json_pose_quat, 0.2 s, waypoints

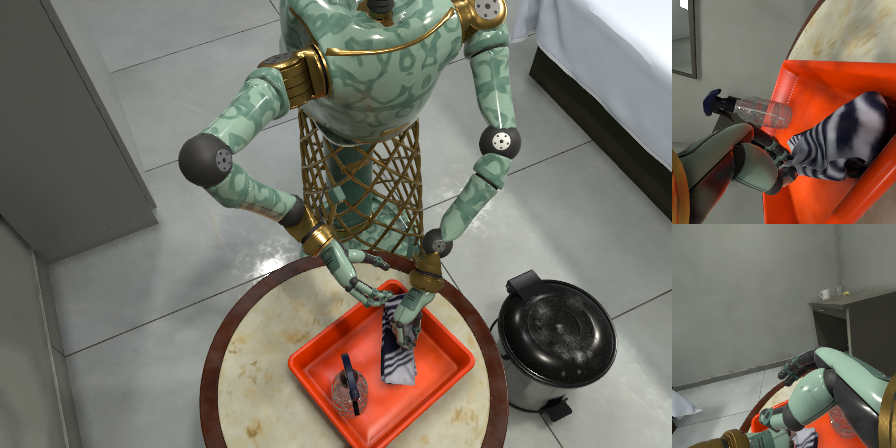R 378 -152 751, 38 78 -50, 91 -41 4, 42, tips 13 12 105, 18 67 106, 3 67 105. L 427 -108 558, 43 3 -90, -29 95 -11, 0, tips 13 -35 102, 18 -47 104, 4 -48 104. Camera 768 -386 1607, -52 20 -83, 42 91 -4
{"right": {"position": [0.378, -0.152, 0.751], "rotation": [0.257, -0.721, -0.478, -0.431], "gripper": 0.042, "thumb": [0.013, 0.012, 0.105], "index": [0.018, 0.067, 0.106], "middle": [0.003, 0.067, 0.105]}, "left": {"position": [0.427, -0.108, 0.558], "rotation": [0.222, -0.155, 0.963, -0.021], "gripper": 0.000, "thumb": [0.013, -0.035, 0.102], "index": [0.018, -0.047, 0.104], "middle": [0.004, -0.048, 0.104]}}

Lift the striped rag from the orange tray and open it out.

{"right": {"position": [0.378, -0.151, 0.751]}, "left": {"thumb": [0.013, -0.039, 0.101], "index": [0.018, -0.043, 0.103], "middle": [0.004, -0.046, 0.103]}}
